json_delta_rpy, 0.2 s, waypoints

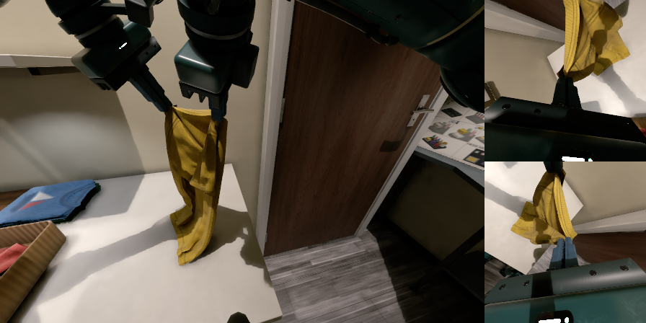R 403 33 355, 57 11 -82, 80 -33 51, 3. L 464 152 355, 42 -29 -86, -74 44 -51, 3. Base. Head -1 31. Camera 119 -2 426, 85 -2 -52, -2 -100 0

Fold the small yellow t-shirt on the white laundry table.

{"right": {"position": {"x": 3.6, "y": -4.5, "z": 16.7}, "rotation": {"roll": -1.7, "pitch": -2.4, "yaw": 5.5}, "grip": 0.01}, "left": {"position": {"x": -9.7, "y": 0.9, "z": 16.7}, "rotation": {"roll": -1.7, "pitch": -2.4, "yaw": 5.5}, "grip": 0.00}}
